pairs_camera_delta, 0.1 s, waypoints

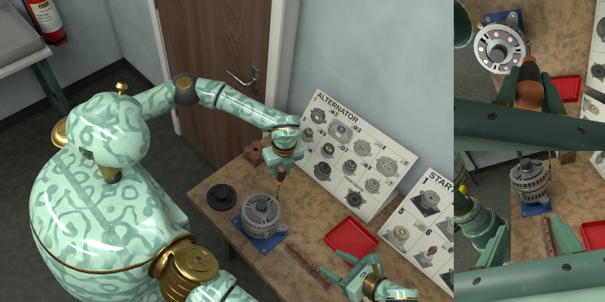R 291 308 1088, -57 -22 79, 75 -54 39, 60. L 164 65 1200, 4 60 80, 95 -28 16, 29. Base. Camera 1283, -3 -60 -80

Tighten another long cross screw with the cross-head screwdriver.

R: position x=+0 y=+0 z=+0 rotation rx=+0.4 ry=+0.0 rz=+0.0 | L: position x=+1 y=+5 z=+6 rotation rx=-0.5 ry=-10.0 rz=-13.1 grip=-29 | base forward=+0 left=+1 turn_left=+0.0
